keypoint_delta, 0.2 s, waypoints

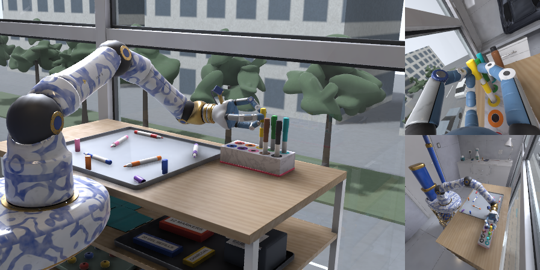R 176 298 1360, 88 -8 -47, -19 86 -48, 9, tips 0 -10 144, 17 9 146, -7 0 140. Base. Camera 1222, 1 25 97, 100 -2 0

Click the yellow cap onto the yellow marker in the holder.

R500513500499510496501494504t500511494i479487487m509501495 B501500500
